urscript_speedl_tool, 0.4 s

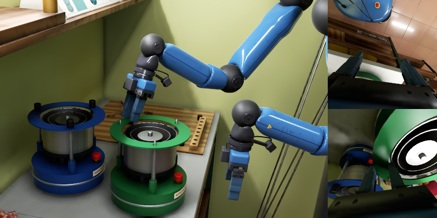R -80 482 1178, -27 94 -22, 63 0 -78, 33. L 225 619 1021, -6 100 0, -8 0 -100, 94. Base. Camera 719, 2 36 93, 100 -5 0

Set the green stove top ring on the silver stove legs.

speedl(in_tool([0.000, 0.001, 0.000, 0.01, 0.00, 0.00]), a=5) # right
rq_move(125) # right
speedl(in_tool([0.000, 0.000, 0.000, 0.00, 0.00, 0.00]), a=5) # left
rq_move(0) # left
set_base([0.000, 0.000, 0.000])
